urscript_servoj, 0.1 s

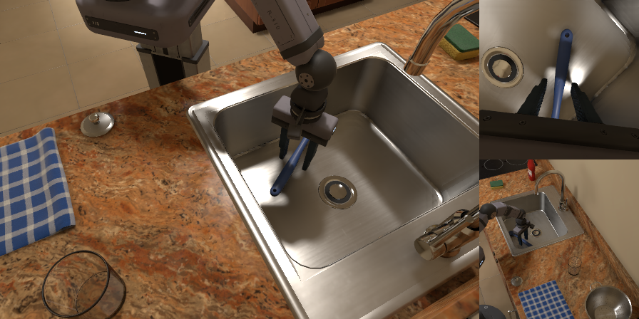R joints -72 63 74 0 43 85, 224 488 22, 0 1 -100, -24 -97 -1, 52. Torso joints 814. Camera 688 504 668, -53 -18 -83, -32 95 0
servoj([-1.2480, 1.1000, 1.2895, -0.0029, 0.7450, 1.4918])
rq_move(151)
set_torso([0.814])

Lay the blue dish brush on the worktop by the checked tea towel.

servoj([-1.2481, 1.1139, 1.2849, -0.0030, 0.7341, 1.4921])
